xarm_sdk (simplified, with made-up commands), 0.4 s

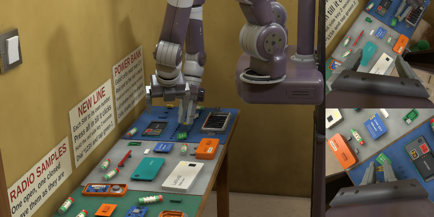R 338 -37 62, 12 39 -91, 91 -41 -5, 25. L 335 239 210, 19 -50 -84, -94 -34 -1, 94. Base. Camera -24 1703 729, 23 -92 -33, -97 -23 -6
right.set_servo_cartesian([338.3, -36.6, 62.5, -176.7, -24.1, 64.5])
right.set_gripper_position(223)
left.set_servo_cartesian([335.4, 238.9, 210.3, -179.5, -32.5, -70.4])
left.set_gripper_position(850)
base.move(0.0, 0.0, 0.0)

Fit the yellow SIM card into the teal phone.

right.set_servo_cartesian([376.2, -44.6, 56.8, -181.8, -13.3, 41.8])
right.set_gripper_position(208)
left.set_servo_cartesian([335.5, 239.1, 210.2, -179.6, -32.6, -70.4])
base.move(-0.1, 0.0, 0.0)
